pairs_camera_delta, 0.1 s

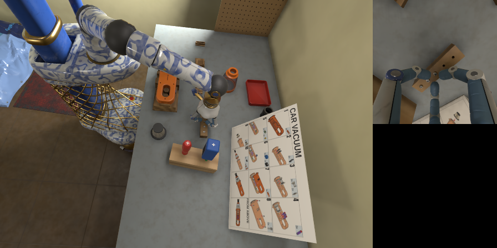R 80 -18 865, -9 43 90, 98 -12 15, 19, tips 0 -17 133, 15 9 132, -16 9 133. Base. Camera 1582, 8 -44 -90

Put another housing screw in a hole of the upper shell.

position x=+2 y=+5 z=+7 rotation rx=-0.5 ry=+0.4 rz=-0.3 grip=+1 thumb thumb_x=+0 thumb_y=+0 thumb_z=+0 index index_x=+0 index_y=+0 index_z=+0 middle middle_x=+0 middle_y=+0 middle_z=+0 | base forward=+0 left=+0 turn_left=+0.0
